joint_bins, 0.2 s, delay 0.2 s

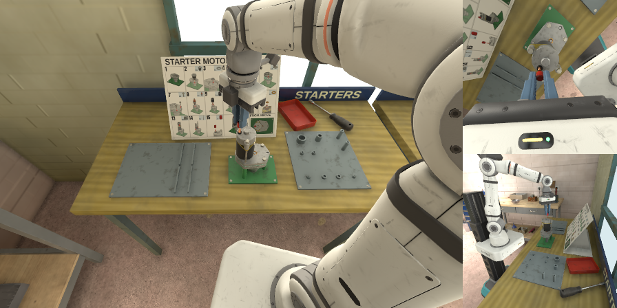R joints -35 2 109 0 69 70, 396 238 230, 0 0 -100, -58 -81 0, 12. Torso joints 407. Camera -3 167 605, 60 14 -79, 23 -97 0

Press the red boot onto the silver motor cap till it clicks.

128 129 131 128 125 128 0 128
